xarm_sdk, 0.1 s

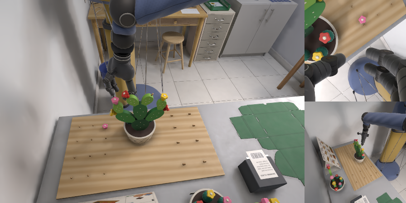R 155 -667 210, -13 -4 -99, -96 26 12, 34, tips 0 -29 176, 15 28 178, -15 27 178. Base. Camera 411 -1127 740, -15 65 -75, 96 28 4
arm.set_servo_cartesian([155.1, -667.2, 210.4, 173.1, -3.9, -104.7])
arm.set_gripper_position(188)
arm.move_thumb(0.0, -28.6, 176.1)
arm.move_index(15.2, 27.6, 178.1)
arm.move_middle(-15.2, 27.5, 177.9)
base.move(0.0, 0.0, 0.0)

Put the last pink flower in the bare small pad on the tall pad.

arm.set_servo_cartesian([134.8, -676.3, 172.0, 174.8, -2.2, -95.3])
arm.set_gripper_position(190)
arm.move_thumb(0.0, -29.5, 176.3)
arm.move_index(15.2, 27.7, 178.0)
arm.move_middle(-15.2, 27.6, 177.8)
